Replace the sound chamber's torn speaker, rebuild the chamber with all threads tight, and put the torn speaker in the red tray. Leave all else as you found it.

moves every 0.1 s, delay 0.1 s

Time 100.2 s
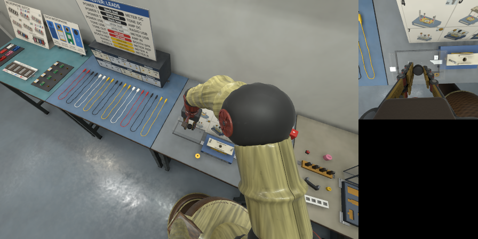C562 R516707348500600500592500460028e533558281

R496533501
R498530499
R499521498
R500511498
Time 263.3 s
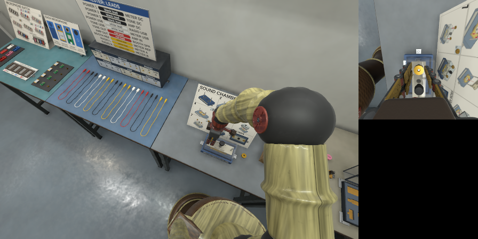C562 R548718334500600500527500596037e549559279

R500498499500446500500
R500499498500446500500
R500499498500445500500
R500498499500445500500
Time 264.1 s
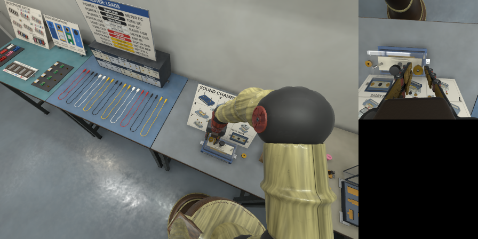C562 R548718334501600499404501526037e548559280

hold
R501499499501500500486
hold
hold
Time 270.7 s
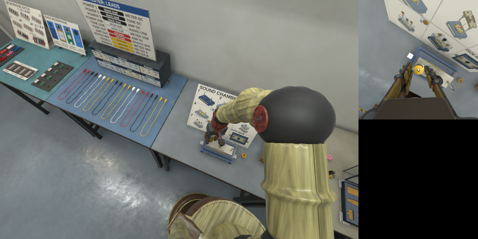C562 R548718334500600500596500527037e549559280

R500498499500446500500
R500498499500445500500
R500498499501445500500
R500499499501445500500
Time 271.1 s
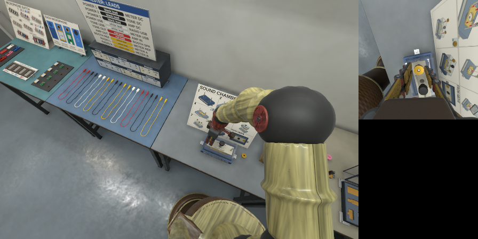C562 R548718334500600499545501589037e549559280

R501499498500445499500
R501498498500445499500
R500498499500446500500
R500498499500446500500
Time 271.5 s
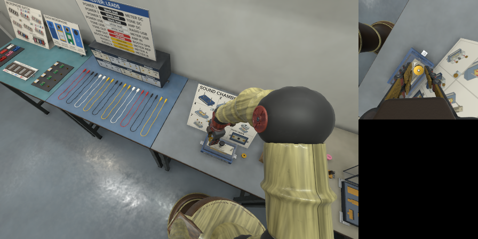C562 R549718334500600500465500594037e549559280

R500498499500445500500
R500498498500445500500
R500498498500451500500
R500498498500471500500
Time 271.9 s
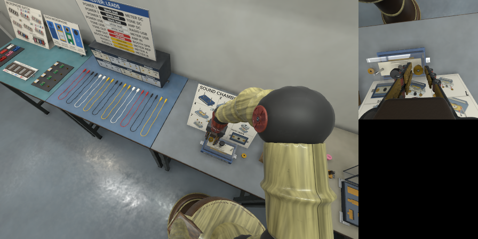C562 R549718334500600499408501538037e549559280

R500498499500490500500
hold
hold
R500499498501501500486
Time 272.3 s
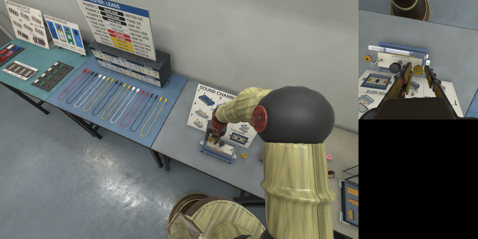C562 R548718334500600499402501522037e548559280

hold
R500498498500500500500
hold
hold
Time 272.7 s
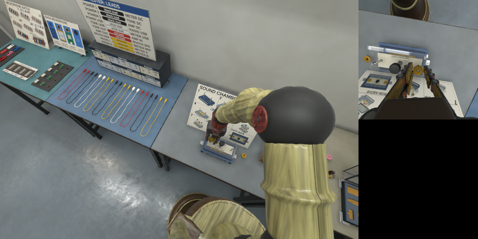C562 R548718334500600500402500522028e548559280

hold
R501499499500505500500
R501499499500525500494
R501499499500545500500
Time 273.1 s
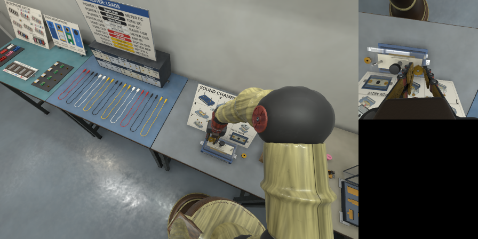C562 R548718334500600500404500530027e549559280

R501499499500554500500
R501499499500555500500
R501499498500555500500
R501499498500556500500
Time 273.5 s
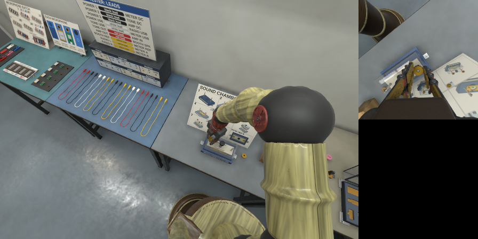C562 R549718334500600499454500589027e549559280

R501498498500556500500
R501498497500555500500
R501498497500555500500
R501498496500555500500
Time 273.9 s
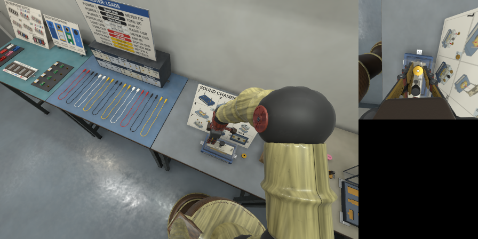C562 R548718334499600500534500594027e549559279

R501498496500556500500
R500498496499556500500
R500498496499555500500
R500498496499555501500
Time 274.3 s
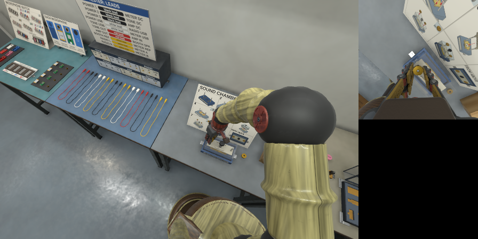C562 R549718334500600500593500538027e549559279

R500498496500555501500
R499498496500555501500
R499498496499556501500
R499498496499556501500
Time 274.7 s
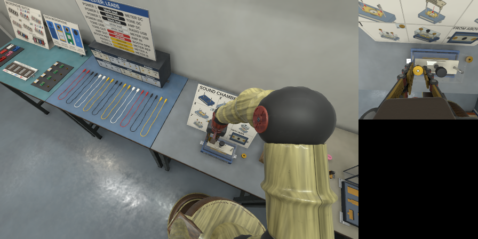C562 R549719334500600501591500458027e548559279

R498498497500555501500
R498498497500555501500
R498498497500555501500
R498498498500555501500
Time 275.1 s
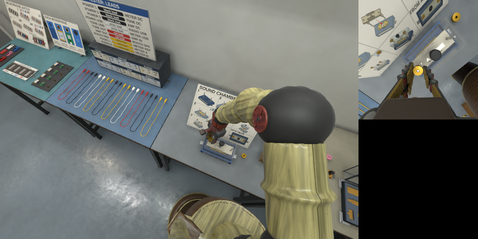C562 R548719334500600500530500405027e548559280

R498498498500556501500
R498498498500556501500
R499498499501555501500
R499498499501555500500
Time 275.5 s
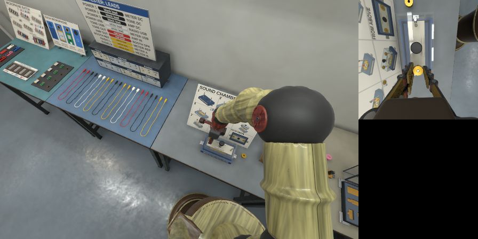C562 R548719334500600500450500414027e548559280

R499498499500555500500
R499498499500550501500
R500498499501530501500
R500498499501511500500
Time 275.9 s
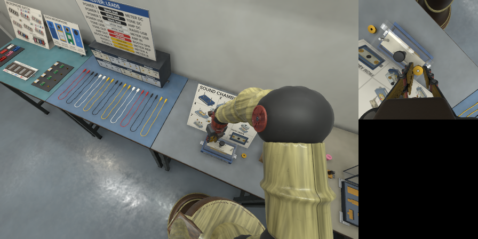C562 R549719334500600500404500471027e548559280

R500498499500502500500
hold
hold
R500498499500500500510
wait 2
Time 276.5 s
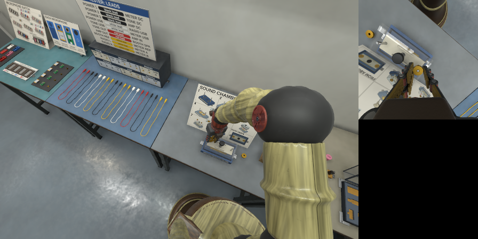C562 R549719334500600499403500475027e549559280

hold
hold
hold
R500498498500495500500
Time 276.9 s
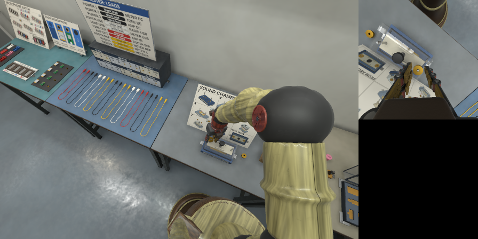C562 R549719334500600500403500475037e549559280

R500498498500475500500
R500498499500455500500
R501499499500446500500
R501499498500445500500
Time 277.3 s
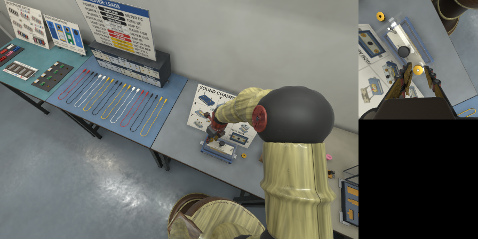C562 R548719334501600500425500434037e548559280

R500498498500446500500
R500498499500446500500
R500498499500445500500
R500499498500445500500
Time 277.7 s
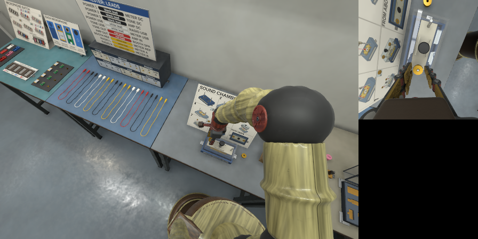C562 R549719334501600500498500400037e548559280

R500498498500445500500
R500498499500445500500
R500498499500446500500
R501499498500446500500
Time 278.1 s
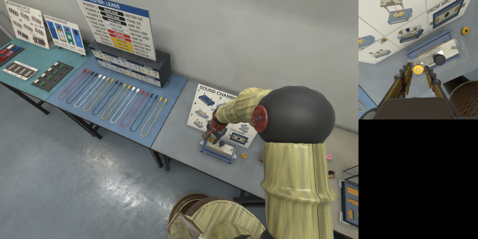C562 R548719334500600500572500431037e549559280

R501499498500445500500
R500498499500445500500
R500498499500446500500
R500498499500446500500
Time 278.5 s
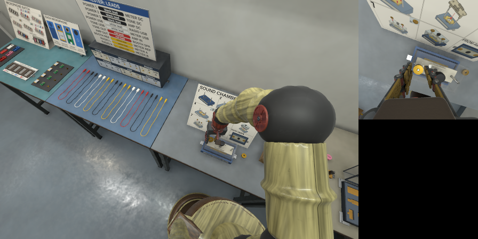C562 R549719334500600500600500506037e549559280

R500498499500445500500
R500498499500445500500
R500499498500445499500
R500499498501445499500
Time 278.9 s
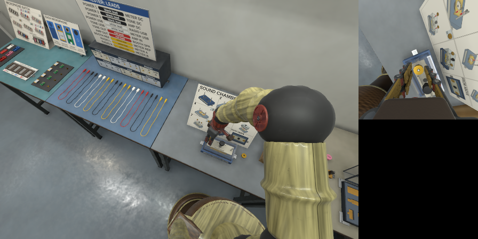C562 R549719334500600499563501578037e549559280

R500498499500446500500
R500498499500446500500
R500498499500446500500
R500498498500445500500
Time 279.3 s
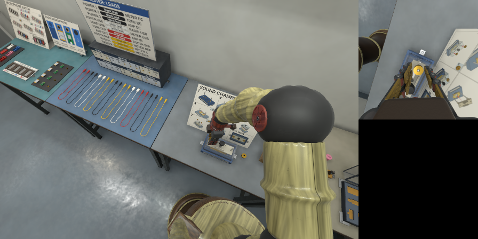C562 R548719334500600500485500599037e549559280

R500498498500445500500
R500498498500445500500
R500498499500446500500
R500498499500451500500
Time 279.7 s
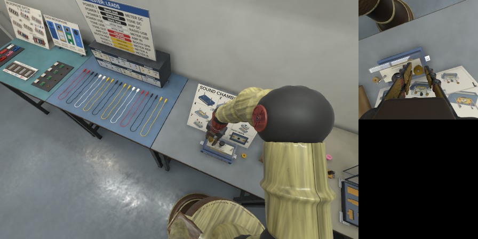C562 R548719334500600499417501556037e549559280

R500499499500470500500
hold
hold
R501498498501501500479
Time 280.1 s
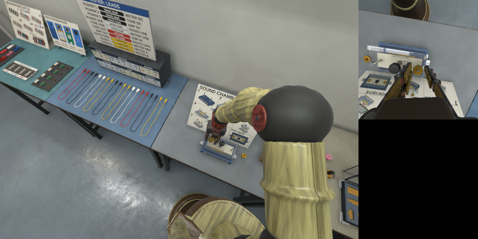C562 R548719334500600499403501522037e548559280

hold
R500498498500500500500
hold
hold
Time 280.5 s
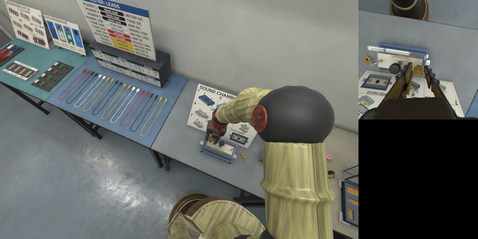C562 R548719334500600500403500523029e548559280

hold
hold
hold
hold
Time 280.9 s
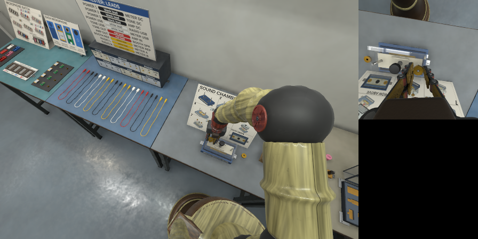C562 R548719334501600500403501523027e548559280

R500498499500513500500
R500498499500534500500
R500498499501548500500
R500498499501551500500
